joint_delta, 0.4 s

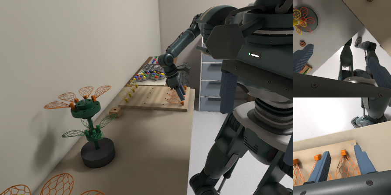R joints 87 116 -122 135 83 -80 49, 110 -382 60, -34 20 -92, 52 85 -1, 47. L joints -10 133 32 127 134 -78 48, 312 236 345, 0 0 -100, -1 -100 0, 110. Torso joints 433. Base. Camera 512 404 518, -23 -86 -46, -95 30 -9

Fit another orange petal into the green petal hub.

R499495496498498506502472 L500500500500500500500500 B500500500
